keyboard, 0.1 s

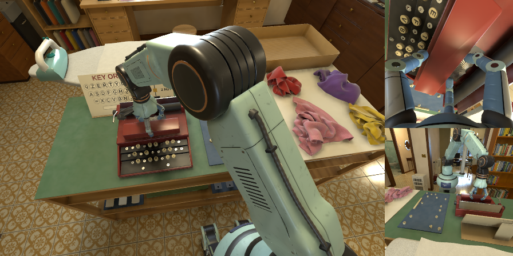R -171 582 415, 1 100 0, -16 0 99, 74, tips 0 -53 147, 35 22 146, -35 22 146. Base. Head -8 56. Camera 1515, 0 83 56, 100 0 0

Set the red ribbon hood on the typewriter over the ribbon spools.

> r7 s1 x2
